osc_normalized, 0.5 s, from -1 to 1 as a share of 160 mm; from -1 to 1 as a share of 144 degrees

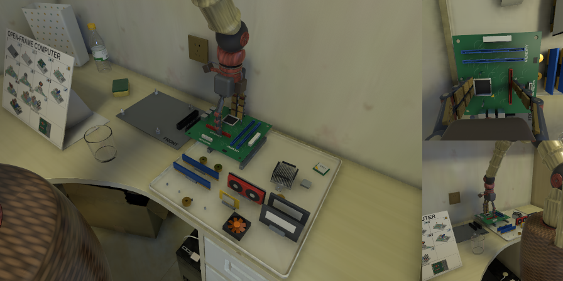R 641 -271 854, 0 -1 -100, -94 33 0, 95. Base. Camera -2 -407 1379, 70 21 -68, 29 -96 0

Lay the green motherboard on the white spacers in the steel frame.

[0.223, 0.779, 0.027, 0.002, 0.002, 0.000, -0.32, 0.000, 0.000, 0.000]
